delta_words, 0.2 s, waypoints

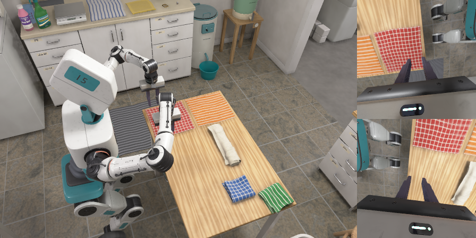R -51 1106 872, 0 100 0, 94 0 33, 37. L -137 1106 1110, 0 100 0, -94 0 -33, 37. Base. Camera 2077, 0 75 66, 100 -1 0

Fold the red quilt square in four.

R right 1 tipaway 0 L right 1 tipaway 0 B524500515
